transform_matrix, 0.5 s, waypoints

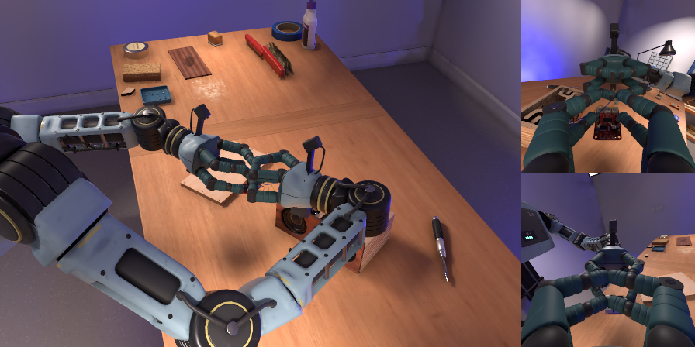R 413 -336 208, 6 100 -6, 97 -7 -24, 0, tips 19 -6 109, 19 6 109, -19 7 109, -19 -7 109. L 420 -325 184, -8 -99 -7, -97 6 23, 19, tips 19 18 129, 19 -16 129, -19 -24 131, -19 23 131. Camera -202 -676 779, 68 35 -64, 47 -88 2
right matrix: 0.239 0.970 0.056 0.413 0.050 -0.069 0.996 -0.336 0.970 -0.235 -0.065 0.208; gripper: 0.000; thumb: 0.019 -0.006 0.109; index: 0.019 0.006 0.109; middle: -0.019 0.007 0.109; ring: -0.019 -0.007 0.109
left matrix: 0.228 -0.970 -0.081 0.420 -0.085 0.063 -0.994 -0.325 0.970 0.234 -0.068 0.184; gripper: 0.019; thumb: 0.019 0.018 0.129; index: 0.019 -0.016 0.129; middle: -0.019 -0.024 0.131; ring: -0.019 0.023 0.131

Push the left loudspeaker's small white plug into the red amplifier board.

right matrix: 0.236 0.970 0.054 0.412 0.050 -0.068 0.996 -0.331 0.970 -0.233 -0.065 0.202; thumb: 0.019 -0.003 0.107; index: 0.019 0.003 0.106; middle: -0.019 0.003 0.106; ring: -0.019 -0.003 0.106
left matrix: 0.228 -0.970 -0.081 0.421 -0.086 0.063 -0.994 -0.325 0.970 0.234 -0.069 0.184; gripper: 0.013; thumb: 0.019 0.016 0.129; index: 0.019 -0.013 0.129; middle: -0.019 -0.013 0.129; ring: -0.019 0.013 0.129
